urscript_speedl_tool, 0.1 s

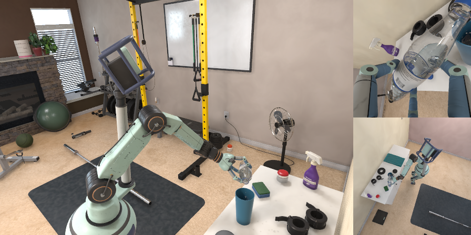R 307 720 958, 84 52 -18, -54 84 -9, 77, tips 0 -37 146, 42 29 148, -43 29 148. Camera 899, -3 38 93, 100 7 0

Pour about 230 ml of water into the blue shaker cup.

speedl(in_tool([-0.011, 0.021, 0.022, 0.02, 0.25, -0.61]), a=5)
rq_move(143)
set_thumb([0.000, 0.000, 0.000])
set_index([0.000, 0.000, 0.000])
set_middle([0.000, 0.000, 0.000])
